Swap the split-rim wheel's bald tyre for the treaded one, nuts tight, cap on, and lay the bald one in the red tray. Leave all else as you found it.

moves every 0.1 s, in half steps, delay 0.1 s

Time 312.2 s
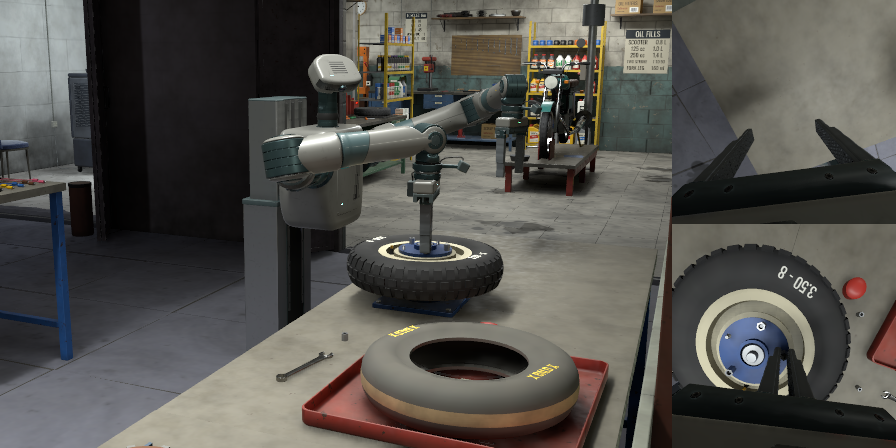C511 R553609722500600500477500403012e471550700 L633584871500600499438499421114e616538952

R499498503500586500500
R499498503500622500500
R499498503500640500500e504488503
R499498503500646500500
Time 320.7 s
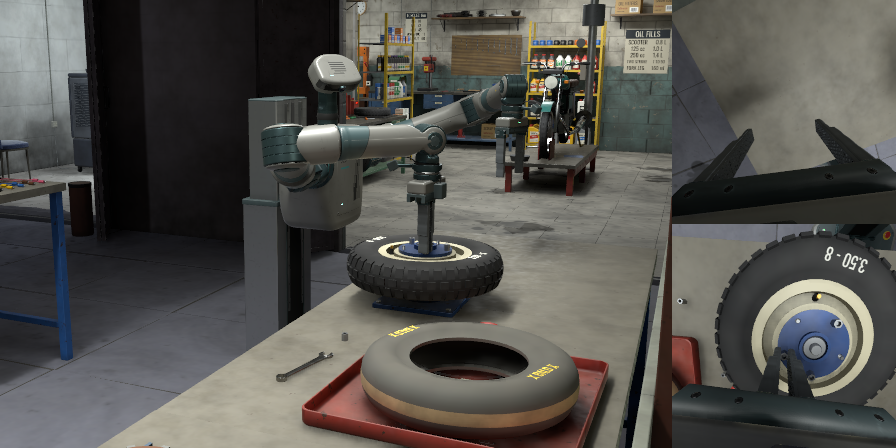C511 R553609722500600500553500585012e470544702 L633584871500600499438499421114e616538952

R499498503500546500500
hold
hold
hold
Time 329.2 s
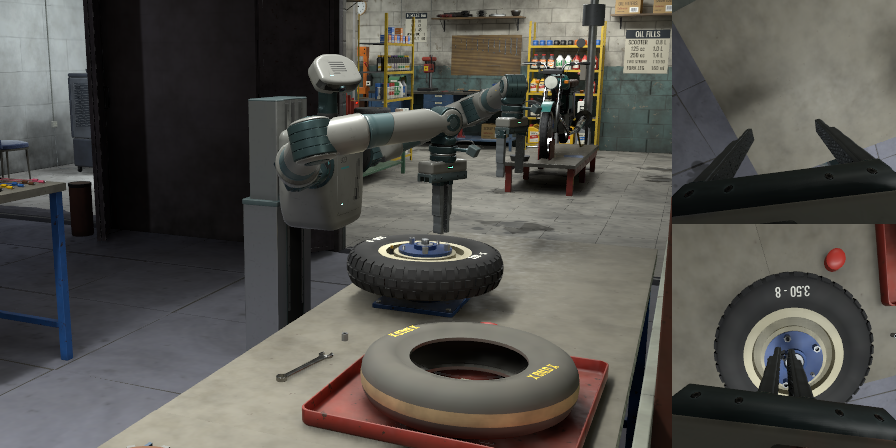C511 R564600737500600499428499431012e486540704 L633584871499600499438499421114e616538952

R498530539503466501500
R498526519
hold
R497504504500496500500
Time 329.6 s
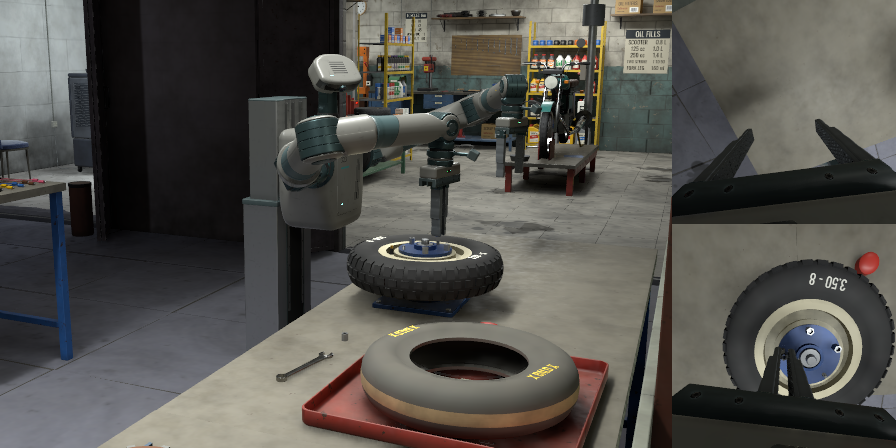C511 R564605746500600500443500418012e490540704 L633584871499600499438499421114e616538952

hold
hold
hold
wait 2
R498500501
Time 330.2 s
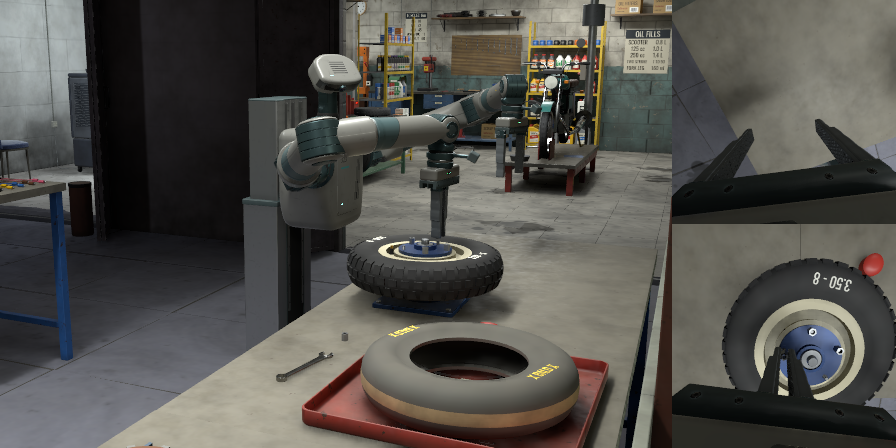C511 R563605746500600500445500417012e490541704 L633584871500600499438499421114e616538952

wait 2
R499500498499500498500
R499500498
R499506498
R498510501
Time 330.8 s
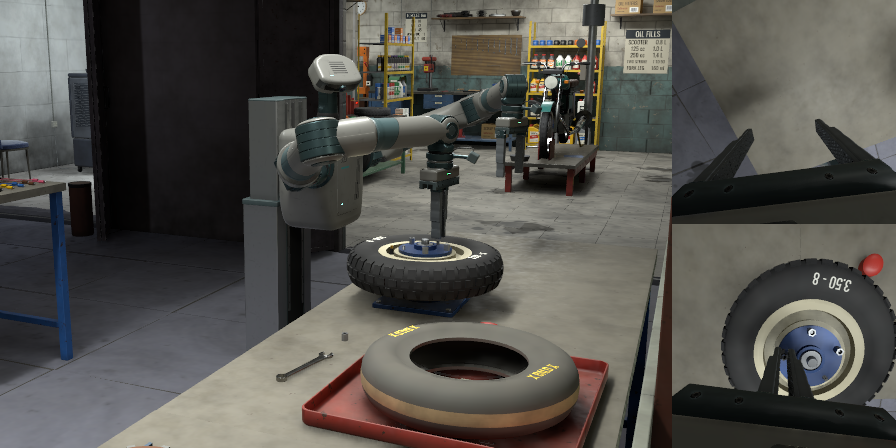C511 R563606746500600500445500417012e489541704 L633584871500600499438499421114e616538952

R498516501
R498516501
hold
R498506501500506500500
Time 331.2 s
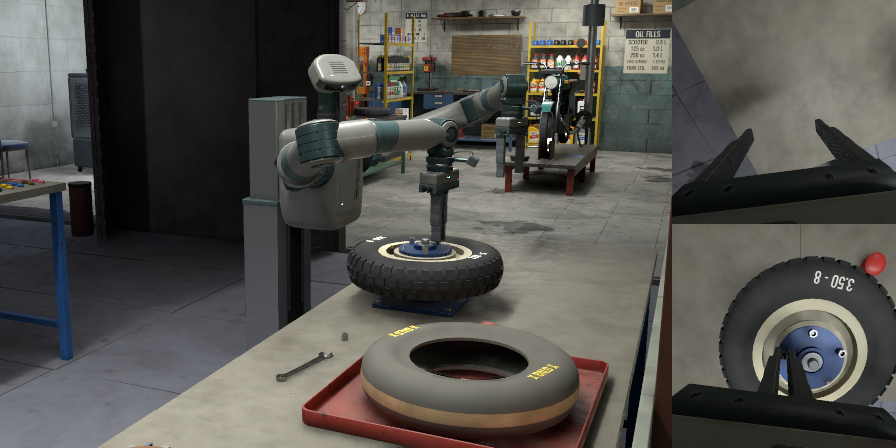C511 R563608746500600500445500417012e489542703 L633584871500600499438499421114e616538952

R498500501499542498500
R498500501500584500500e502490504
R498500501500618500500
R498500501500632500500e500482504
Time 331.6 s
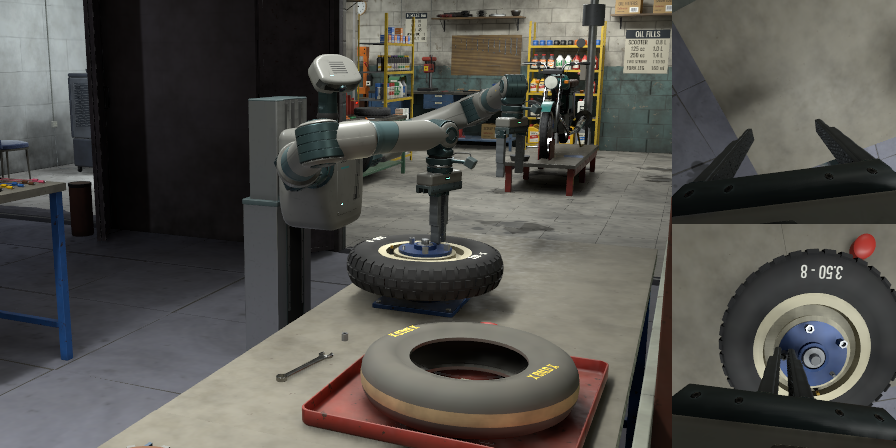C511 R563608746500600500425500433012e489542703 L633584871500600499438499421114e616538952

R498500501500638500500
R498500501500640500500
R498500501500640500500e500484504
R498500501500642500500
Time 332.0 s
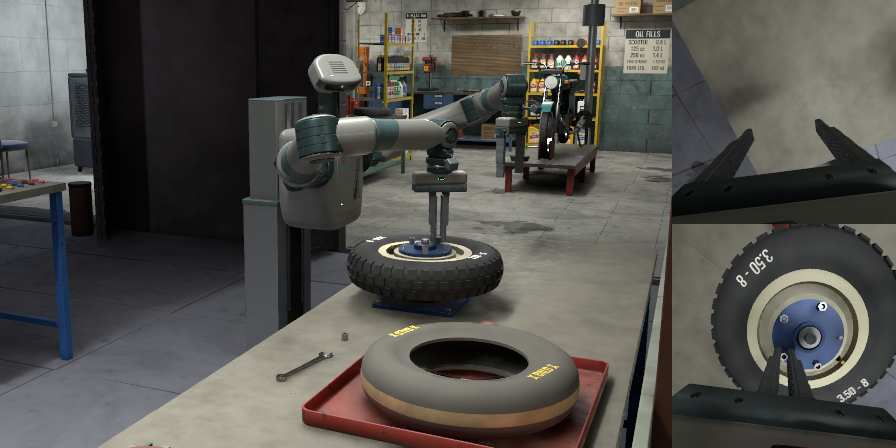C511 R563608746500600500400500492012e489539704 L633584871500600499438499421114e616538952

R498500501500642500500e501480506
R498500501500642500500
R498500501500640500500e501482506
R500500500500640500500
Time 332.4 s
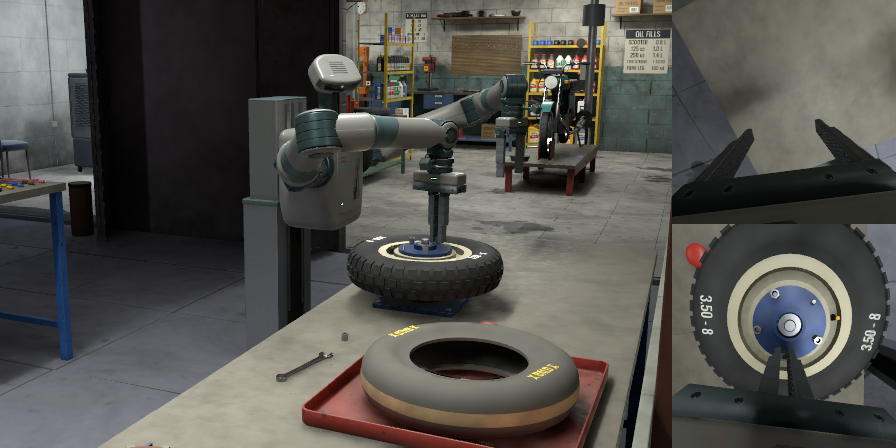C511 R563609746500600500423500564012e489537705 L633584871500600499438499421114e616538952

R500500500499640498500e501480506
R500500500499640498500
R500500500499640498500e499478507
R500500500501642497500
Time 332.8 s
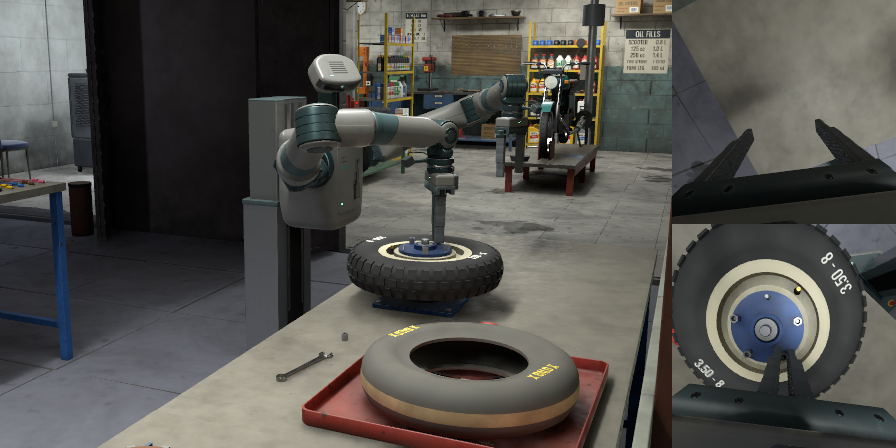C511 R563609746500600500498500600012e489534706 L633584871500600499438499421114e616538952

R500500500499642498500e500478509
R500500500499642498500
R500500500500640500500e503476510
R500500500500640500500e502488504
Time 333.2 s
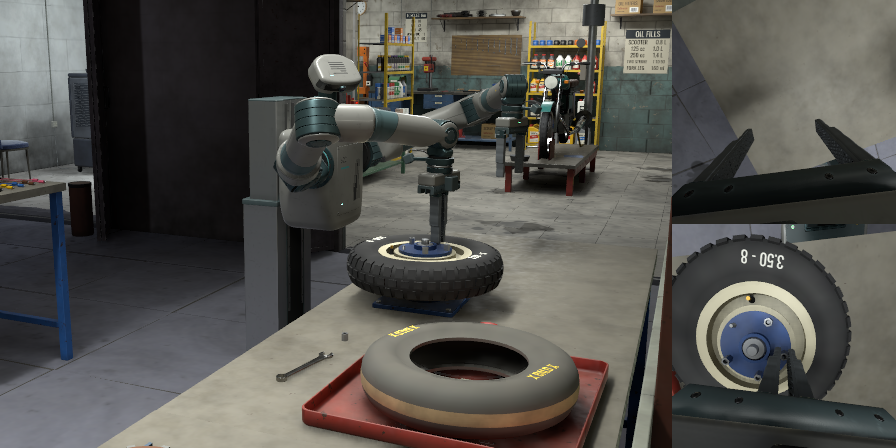C511 R563609746500600500561500579012e488531707 L633584871500600499438499421114e616538952

R500500500499640498500e504500500
R500500500499640498500
R500500500499642498500
R500500500499634498500e504484507
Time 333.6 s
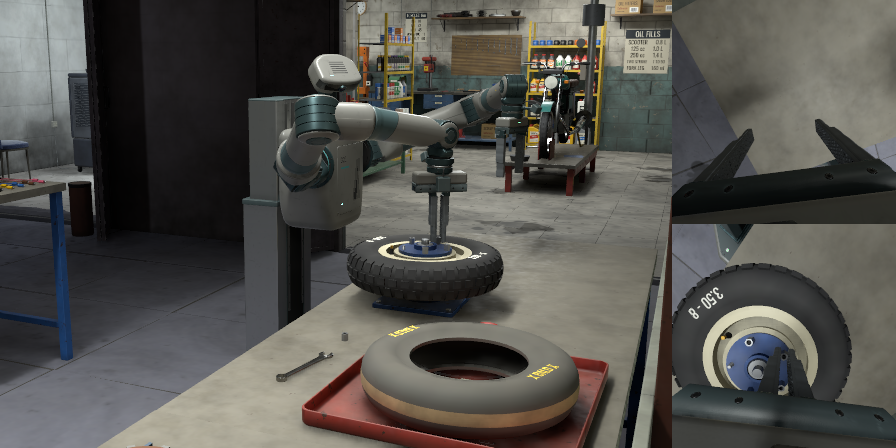C511 R563609746500600500600500506012e488529708 L633584871500600499438499421114e616538952

R499500498499598498500
R499500498500556500500
R499500498500524500500
hold
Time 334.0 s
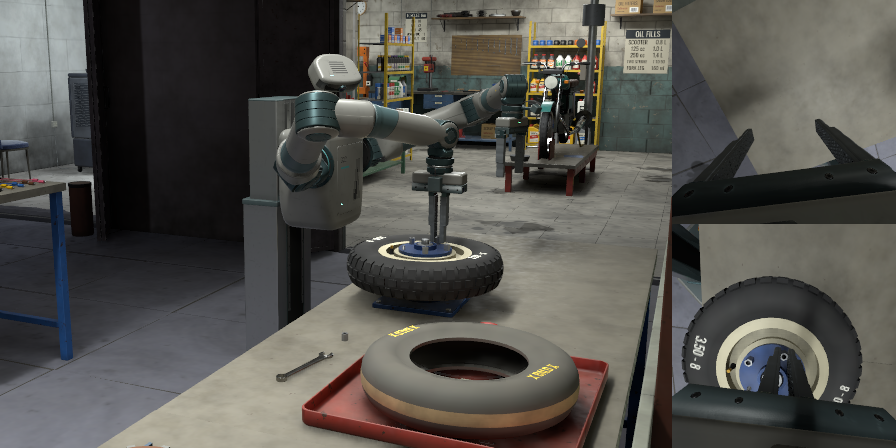C511 R563609746500600500590500456012e488527708 L633584871500600499438499421114e616538952

hold
hold
R498498501500500500500
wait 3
R497500499500498500510
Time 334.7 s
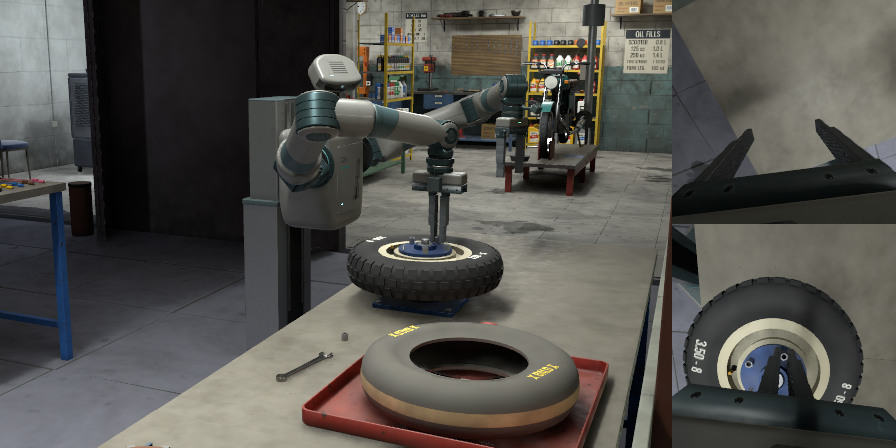C511 R563609746500600500589500454012e488527709 L633584871499600499438499421114e616538952

R499500498499490498500
R499500498499452498500
R498500501500410500500
R498498501500378500500e505522493
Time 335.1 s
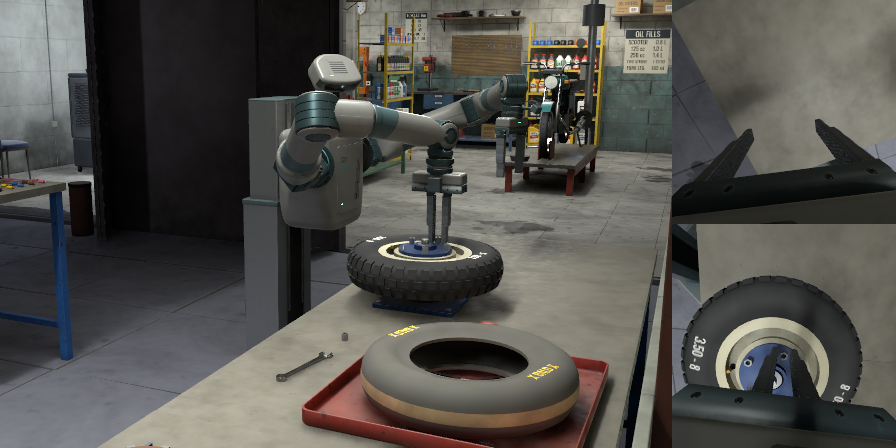C511 R563609746500600500591499460022e488528708 L633584871500600499438499421114e616538952

R498500501500362500500
R498498501500356500500
R498498501500354500500e505520493
R498498501500354500500
